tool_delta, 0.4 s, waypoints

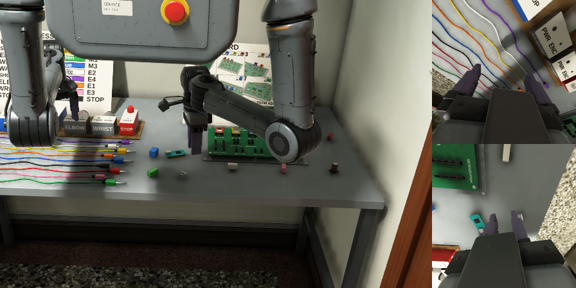R -28 620 1141, 2 100 1, 27 1 -96, 31. L -442 594 1220, 0 100 0, 76 0 65, 94. Base. Camera 696, 3 47 88, 100 -5 0

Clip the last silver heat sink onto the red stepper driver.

R458538529500498494500 L500500500500500500500 B500499500
